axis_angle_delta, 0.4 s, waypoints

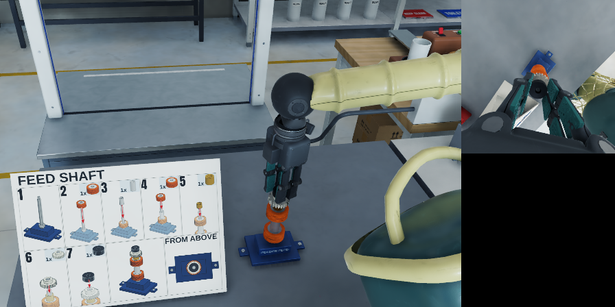R 521 -248 206, 0 0 -100, -99 13 -1, 29. Base. Camera 42 306 850, 60 -51 -61, -62 -78 4

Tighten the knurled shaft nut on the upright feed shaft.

position: 0.1 0.1 0.4; rotation: 0.00 0.04 -1.00 0.6; gripper: 4.6
base: 0.0 0.0 0.0
